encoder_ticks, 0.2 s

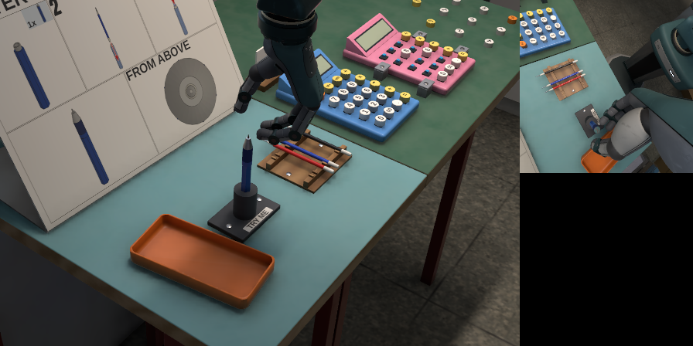R joints -13 14 97 69 171, 549 99 168, 56 22 -80, -74 -29 -60, 26, tips 15 27 124, 21 67 125, 4 67 125. Torso joints 489. Camera 70 752 735, 45 -63 -63, -79 -61 5
1905,2206,3150,2836,3997,26,15,27,124,21,67,125,4,67,125,489

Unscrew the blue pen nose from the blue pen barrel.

1908,2207,3150,2835,3948,26,15,26,124,21,67,125,4,68,126,489
